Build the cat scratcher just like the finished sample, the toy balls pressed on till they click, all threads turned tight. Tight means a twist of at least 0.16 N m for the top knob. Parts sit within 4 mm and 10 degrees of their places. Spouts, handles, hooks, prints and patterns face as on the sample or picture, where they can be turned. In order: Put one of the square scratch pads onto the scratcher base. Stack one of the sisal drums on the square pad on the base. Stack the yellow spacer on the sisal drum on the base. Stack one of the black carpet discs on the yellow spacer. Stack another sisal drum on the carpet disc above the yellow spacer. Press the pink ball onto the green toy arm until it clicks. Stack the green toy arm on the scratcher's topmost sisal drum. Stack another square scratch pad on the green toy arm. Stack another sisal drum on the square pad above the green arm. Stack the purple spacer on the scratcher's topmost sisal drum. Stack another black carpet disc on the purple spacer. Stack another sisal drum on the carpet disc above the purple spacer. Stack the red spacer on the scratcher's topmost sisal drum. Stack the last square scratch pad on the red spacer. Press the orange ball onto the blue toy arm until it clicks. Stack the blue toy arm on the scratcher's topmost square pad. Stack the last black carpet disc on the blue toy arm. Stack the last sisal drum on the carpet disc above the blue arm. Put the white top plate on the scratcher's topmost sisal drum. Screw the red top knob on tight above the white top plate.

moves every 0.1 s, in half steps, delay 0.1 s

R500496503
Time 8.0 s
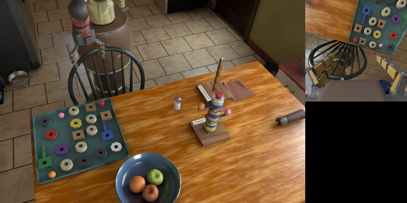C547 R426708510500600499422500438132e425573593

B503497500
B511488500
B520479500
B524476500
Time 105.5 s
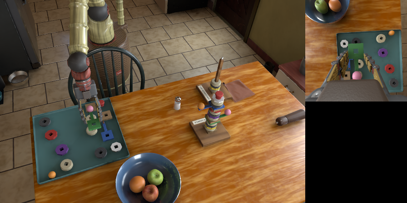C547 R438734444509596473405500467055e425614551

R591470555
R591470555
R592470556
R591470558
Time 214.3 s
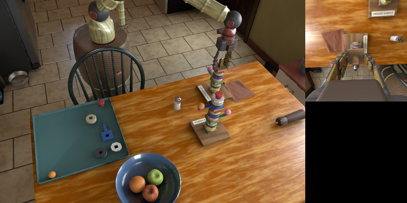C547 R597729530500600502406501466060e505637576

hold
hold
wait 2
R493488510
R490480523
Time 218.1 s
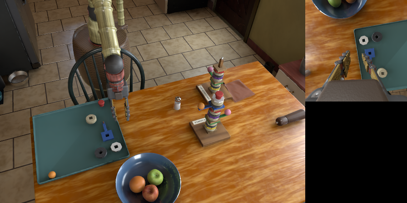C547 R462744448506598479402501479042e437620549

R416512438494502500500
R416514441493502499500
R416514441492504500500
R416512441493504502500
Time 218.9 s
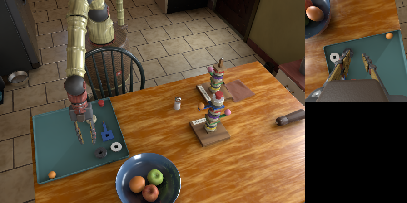C547 R427751422506596472402501483042e422633534

R416512441493504502500
R416514441493502502500
R418518439494502500500
R419522443
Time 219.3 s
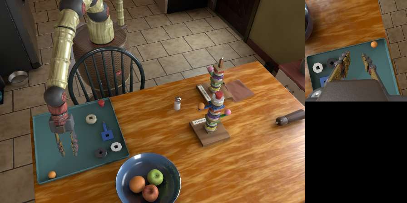C547 R406756407505595468401500485042e411648524

R426526447
R435528455496500502500
R457522470
R475510483
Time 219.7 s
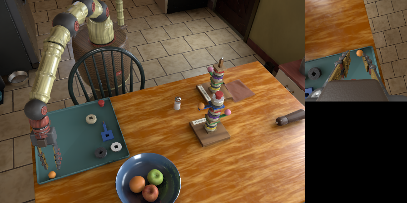C547 R391763395505594467401500485042e403664517

R491500495
hold
hold
hold
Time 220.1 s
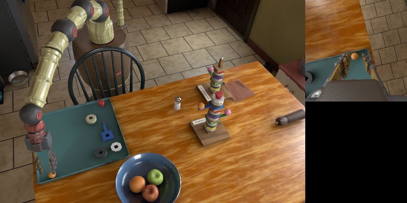C547 R389764394505594466401500485042e403665516

hold
R503496506
hold
hold
hold
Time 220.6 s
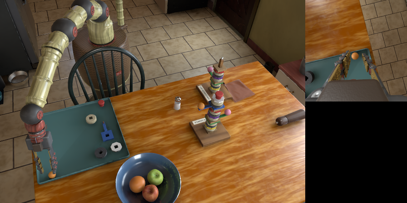C547 R389764394505594466401500485042e403665516

R504506504
R507518504
R507532504
R504536504500500500460
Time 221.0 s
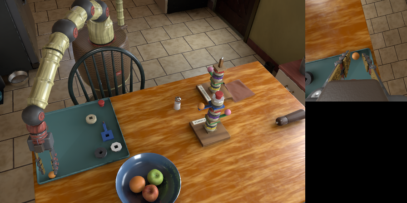C547 R390768394505594466401500485042e403667516

R503532506500500500460
R500520503499500499460
R500510503
hold
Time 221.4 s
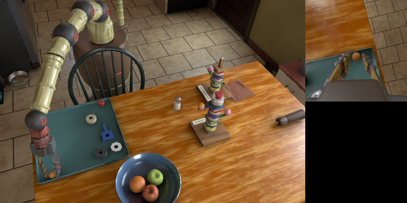C547 R390774394505594466401500485042e403670515

R500494503499500501460
hold
R502496504
hold
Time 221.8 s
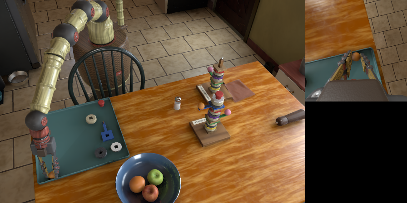C547 R390774394505594466401500485030e403671515

hold
R502484504
R500470506
R502450507
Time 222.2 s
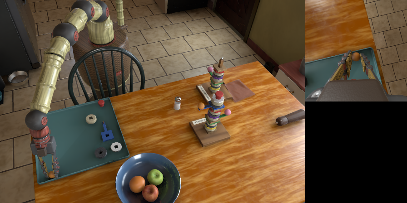C547 R390772394505594466401500485029e403668515

R508440515
R525452538501496499500
R542476567501490499500
R554490584500480500500
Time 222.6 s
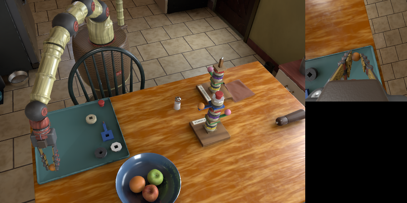C547 R394764400506594466401500483029e405659519

R556492588500472500500
R556496588503470500500
R556498588503470500500
R557496586501468499500
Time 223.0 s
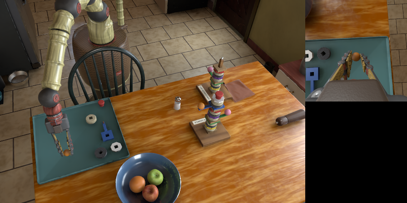C547 R408763421513594468408499462029e410641531

R557496589501468499500
R557496589501468499500
R556496588501468499500
R557494586501470499500
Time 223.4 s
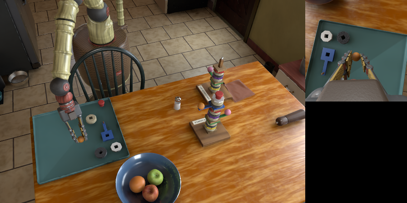C547 R418763437519594471417499444029e413633538

R557496586501470499500
R556496588503468500500
R556496588503470500500
R551496578501476499500
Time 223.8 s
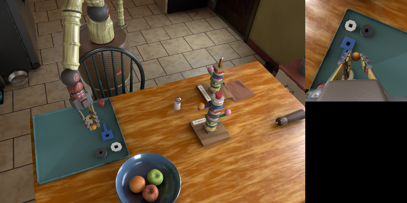C547 R431763456525594476432499426029e417626548

R543496566501484499500
R531496547501492499500
R519496530
R508496515
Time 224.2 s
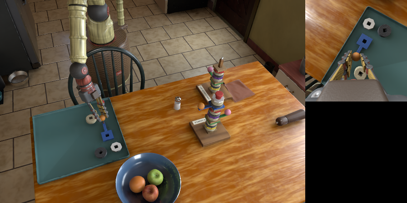C547 R439763469527594479440500420029e421621555

R503496506
hold
hold
R497506503
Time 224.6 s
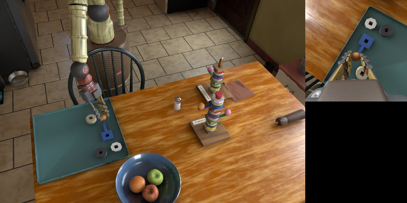C547 R439763469528594480440500420029e421621556

R494514503
R494524503
R496526502
R499524501
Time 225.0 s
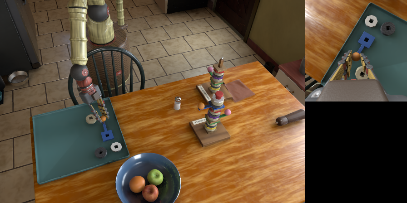C547 R438768470528594480440501420029e420624553

R499518501
R500516503
R502516504
R500514503
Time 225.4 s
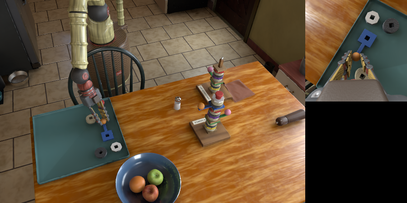C547 R438772469528594480440501420029e420627552

R500514503
R500520503
R501526501
R501526501
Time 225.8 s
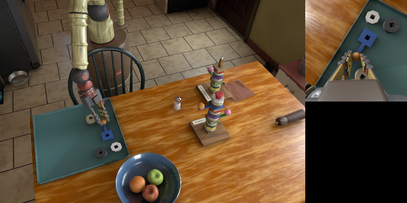C547 R438773470528594479440500420029e420628551

R501526501501500501500
R501520501
R500514503
R500504503
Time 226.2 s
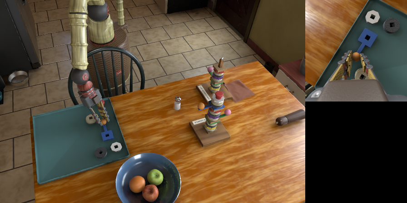C547 R438773469528594479440500420029e420628550

R500494503
R500486503
R500482503
R502484504
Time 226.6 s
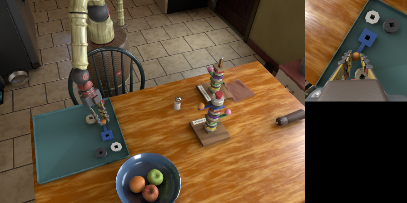C547 R438772469527594480440500420029e420627551

hold
R500496503
hold
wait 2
R500500503
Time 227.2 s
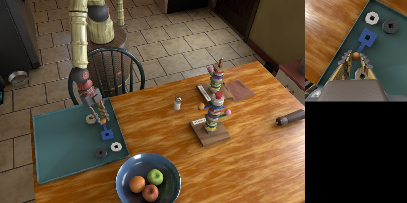C547 R438771469527594480440500420029e420626552

R500504503
R500504503
R500504503500500500513
hold
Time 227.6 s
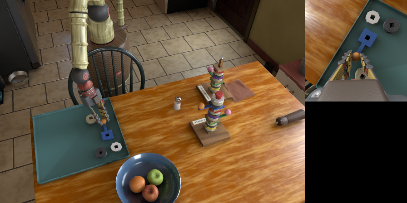C547 R438772470527594480440500420029e420627551

hold
hold
hold
hold
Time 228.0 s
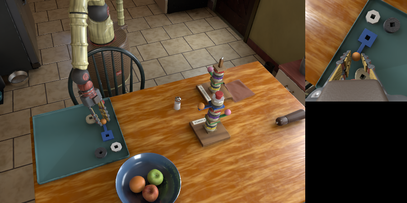C547 R438773470527594480440500420042e420627551

hold
hold
R500484503
R501470501500500500524
R501452499
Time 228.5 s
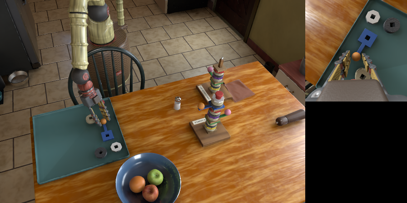C547 R438771469527594480440500420042e420625553

R503444494501502501500
R508460483505512507500e516490501
R513488471509524511500e523508480
R514502467511528512500
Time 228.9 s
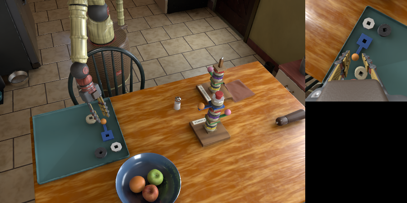C547 R440762467523595480435500424048e423623553

R511500467512530514500
R510502474513530512500
R511500473512530511500
R511500473512532511500
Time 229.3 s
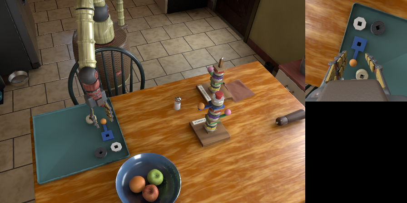C547 R442764460512598485422500438066e427625548

R511502473515532511500
R511502473516530509500
R514502472515528508500
R511500475510520504500
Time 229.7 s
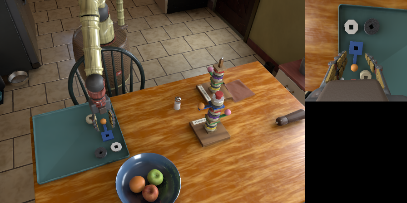C547 R445765453502600495409500458066e432631539

R508500483504510501500
R504498493
hold
hold
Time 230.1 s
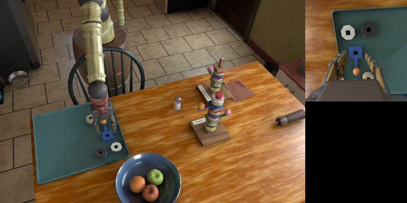C547 R446766449500600500406500467066e434636535

R501496501500500500500
R501496501
hold
R502498504
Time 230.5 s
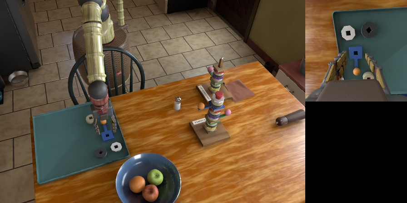C547 R447765449500600500406500467066e434636534

R502508504
R502520504500502500500
R502532504
R500534503500500500460
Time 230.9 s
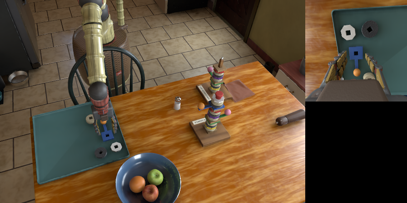C547 R447768449500600500406500467066e434637534

R502530504500500500460
R500524503497500500460
R500510503
R499500504500500500460
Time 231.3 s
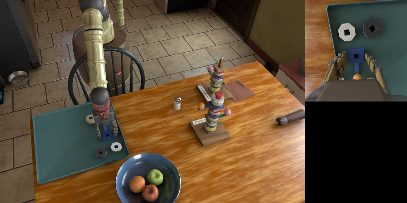C547 R447776449500600500405500467064e434641531

R500496503500500500460
R500496503500500500490
R500496503500500500490
R500496503500500500490
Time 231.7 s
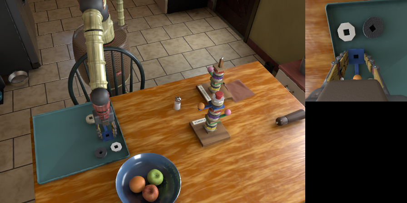C547 R447776449500600500405500467055e434642531

hold
hold
R500482503
R500466503
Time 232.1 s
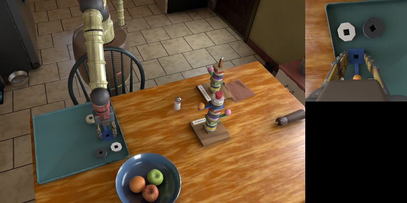C547 R447776449500600500405500467055e434642531

R503440503500498500500
R507420507500494500500
R519406512500484500500
R531408522500472500500
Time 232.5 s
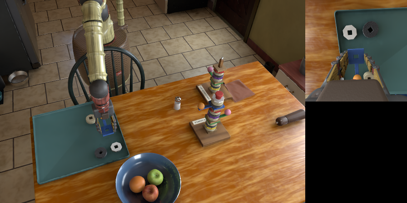C547 R448762450500600500407500464055e434635535

R538426526501466501500
R544446526503464500500
R547462529503464500500
R548466530500464500500
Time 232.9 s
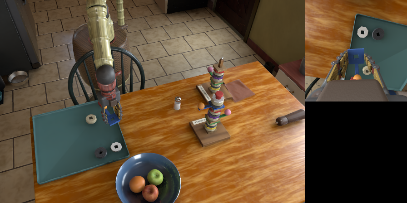C547 R458748456500600500421500439055e438624544

R551468533499464499500
R554470535501464499500
R554472535501464499500
R554472533500462500500
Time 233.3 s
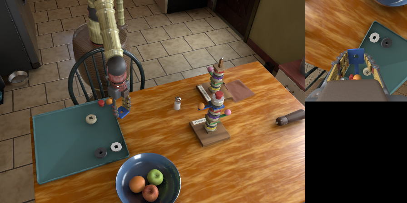C547 R470742463500600500441500419055e443620550

R553472534500462500500
R553472534500464500500
R553472534501464499500
R553472534501464499500
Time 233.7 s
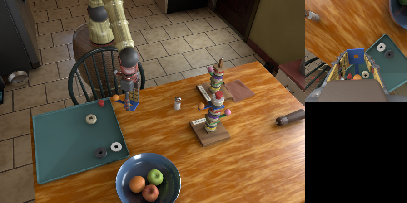C547 R480737469499600500463499407055e446617554

R554470533500464500500
R556470534500464500500
R553472534501464499500
R553472534501464499500
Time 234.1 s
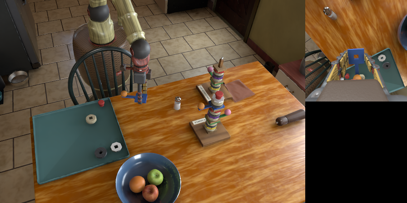C547 R494731477499600500493500400055e451613561

R553472534500462500500
R553472534500462500500
R551474533501464499500
R551472533501464499500
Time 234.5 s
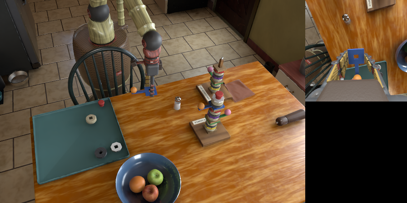C547 R504726483499600499518500402055e454612564

R551472533500464500500
R551472533500464500500
R551472533501464499500
R553472531501464499500
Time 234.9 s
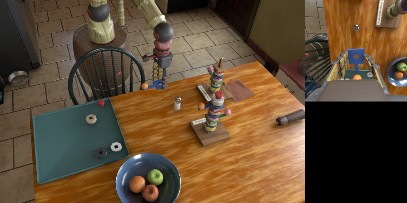C547 R517720491499600499547500412055e459610569

R553472531500464500500
R551472533500462500500
R551472533501462499500
R551472533501464499500
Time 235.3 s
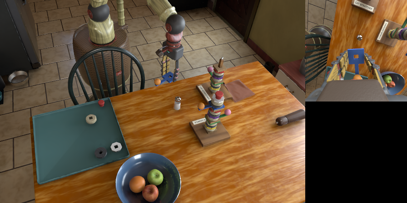C547 R528715497499600499568500427055e463610572

R550472531501464499500
R550472531501464499500
R550472531501464499500
R551474533500464500500
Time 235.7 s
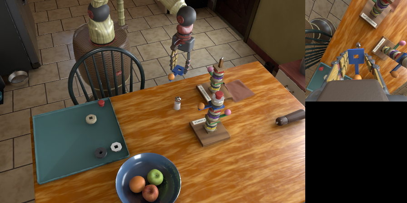C547 R540710504499600499585500448055e467610574

R551474533499462499500
R551474533500464497500
R550476531501464499500
R551480533501464499500
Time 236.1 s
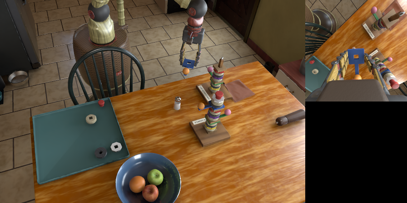C547 R553704512499600499597500477055e473611577

R553482531500464500500
R553482534500462500500
R554484535501462499500
R557486535500464497500
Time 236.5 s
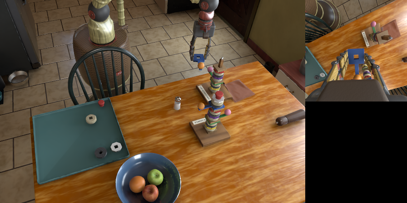C547 R564701518499600499600501502055e479613578

R566486540500466497500
R575488546501468499500
R579490547500474500500
R572496546500482500500
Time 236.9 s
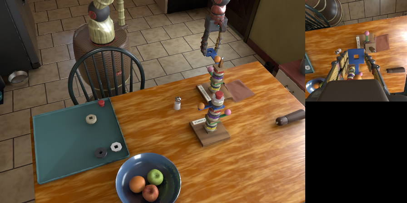C547 R582699529499600499596501529055e490619581

R550496534
R528494520500498497500
R509494508
hold
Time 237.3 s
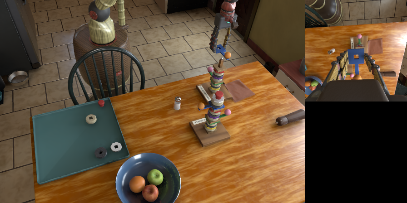C547 R591699534500600498595501533055e496623582

R497496500501500499500
R497496500
R497498500
R504506498
